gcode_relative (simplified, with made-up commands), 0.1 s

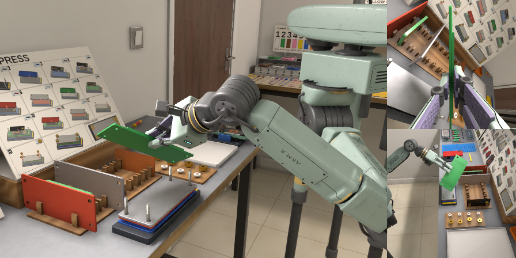R 669 -102 1032, 17 -83 -53, -45 -54 71, 6. Base. Camera 1034 572 1306, -54 -78 -31, -83 56 3

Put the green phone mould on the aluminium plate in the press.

G91 G1 X-5.1 Y7.0 Z-7.5 A-4.6 B2.4 C2.7 S0.0
